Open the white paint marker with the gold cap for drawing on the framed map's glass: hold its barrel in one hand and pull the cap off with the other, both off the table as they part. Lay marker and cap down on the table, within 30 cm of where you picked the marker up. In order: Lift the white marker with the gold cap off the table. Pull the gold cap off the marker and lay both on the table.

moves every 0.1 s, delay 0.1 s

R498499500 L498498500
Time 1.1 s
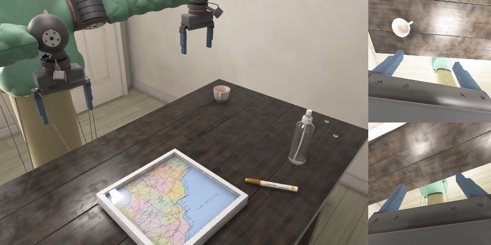C532 R415603423500600500420500440110e300562375 L507589516500600500420500440110e515552640

R501499501 L499498498
R505499501499499499500 L502498493500499500500
R517499502497498497500 L507499481500497500500
R531498503495497495500 L514499466500494499500
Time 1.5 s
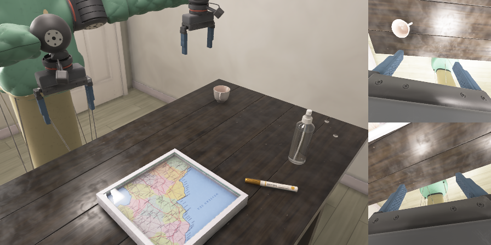C532 R419603423501600498421500439110e303562375 L508588512500600500422500438110e516551637

R543499504493496494500 L520501454500492499500
R549501505492495493500 L523504448500491500500e516481446
R550503506492495492500 L523510445499491500500e514482444
R549504506492495492500 L522516446499491499500e512486444
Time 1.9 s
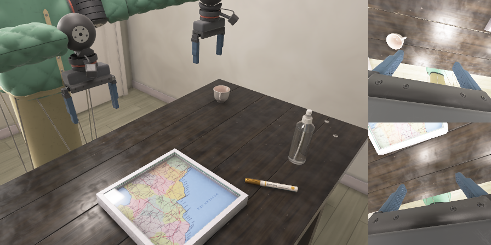C532 R439604425511599488425500434110e320561377 L518591491499600500430500429110e522543617

R549505507492495492500 L522521446499491499500
R550505507492495491460 L522523446499491499460
R550507506492495491460 L522525447500491499460e508501439
R552507506492495491460 L523526445500491499460e505500436
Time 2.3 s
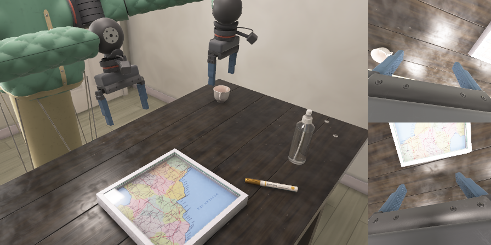C532 R458607427521596479430500429110e332561380 L527600470500600500439500421108e525542600

R550507506492495491460 L524526446499491500460e503505436
R550507506492495491460 L523525446499491499466e501510435
R551505507493495491478 L523525445499491499500e498510434
R550506507493495491500 L523524446499491499500
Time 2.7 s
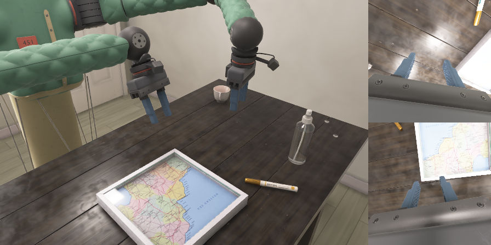C532 R484611429535589470436500424042e352563387 L538613444500600501451500413042e525543570

R551506507493495490500 L524525445499491499500
R550505507493495490500 L523525446499491499500
R551505507493495490500 L523525445499491499500
R550506507494495490500 L523525446500491499500e478524423
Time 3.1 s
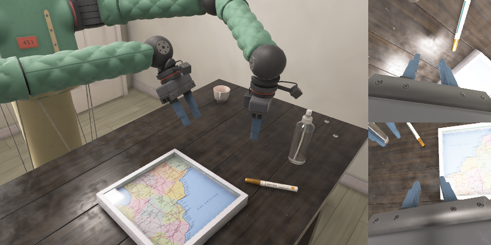C532 R506614431548580465441500419042e366566394 L549625420499600500463500407042e521550544

R544506506495495491500 L520524452500492499500
R535505505495496493500 L516522461499493499500
R521502504497498495500 L509515477499496499500
R510500504498499497500 L504508490499498499500
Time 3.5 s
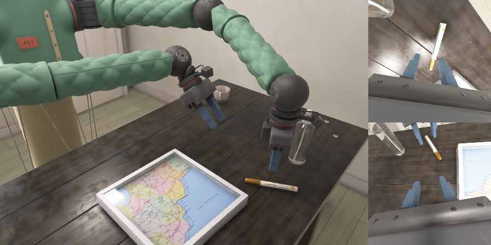C532 R521617433557573463445500416042e374568399 L555634404499600501472500404042e515555526

R502499501 L501501498
hold
hold
hold
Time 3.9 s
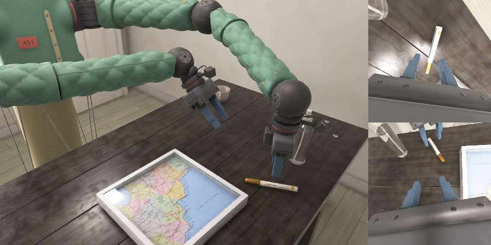C532 R522617433558572462446500416042e376569400 L556636403500600500473500404042e513558522

hold
hold
R498497501 L498497501
R497496502 L497496502
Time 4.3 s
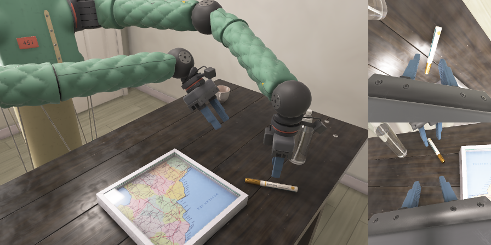C532 R522617433558572462446500416042e376569400 L556636403500600500473500404042e513558522

L497496502
hold
hold
L501498499
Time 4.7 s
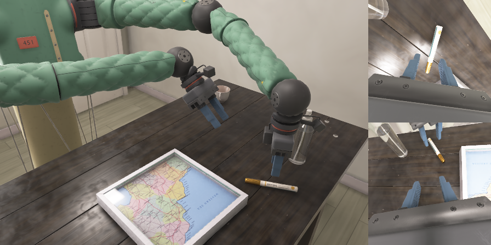C532 R522617434558572462446500416042e376569400 L556635403500600500473500404042e513557523

L505499497
L511505493
L516513491
L513523492
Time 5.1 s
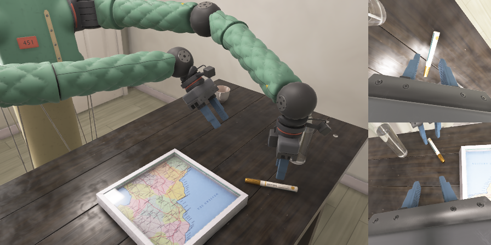C532 R522617433558572462446500416042e376569400 L561638400500600500473500404042e511561517

L508529495
L503524499
L500516501
L498506501
